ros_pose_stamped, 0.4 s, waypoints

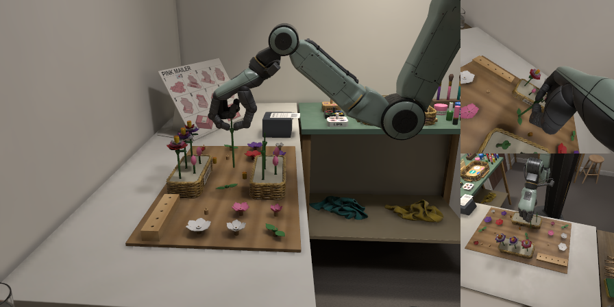R 516 342 963, 4 3 -100, 84 54 5, 0, tips 22 40 129, 24 67 131, 8 53 83, -13 50 74. Base. Camera -197 1060 1261, 67 -66 -34, -72 -70 -4
pose: {position: {x: 0.5161, y: 0.3425, z: 0.9633}, orientation: {x: 0.481, y: 0.876, z: 0.023, w: 0.012}}
gripper: {position: 0.0003}
thumb: {thumb_x: 0.0220, thumb_y: 0.0405, thumb_z: 0.1291}
index: {index_x: 0.0245, index_y: 0.0670, index_z: 0.1315}
middle: {middle_x: 0.0078, middle_y: 0.0528, middle_z: 0.0835}
ring: {ring_x: -0.0133, ring_y: 0.0496, ring_z: 0.0737}
base: {forward: 0.0000, left: 0.0000, turn_left: 0.000}

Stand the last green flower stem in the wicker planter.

pose: {position: {x: 0.5277, y: 0.2032, z: 0.9600}, orientation: {x: 0.499, y: 0.866, z: 0.021, w: 0.014}}
gripper: {position: 0.0004}
thumb: {thumb_x: 0.0222, thumb_y: 0.0434, thumb_z: 0.1280}
index: {index_x: 0.0245, index_y: 0.0642, index_z: 0.1301}
middle: {middle_x: 0.0077, middle_y: 0.0527, middle_z: 0.0842}
ring: {ring_x: -0.0133, ring_y: 0.0497, ring_z: 0.0736}
base: {forward: 0.0003, left: 0.0000, turn_left: 0.000}
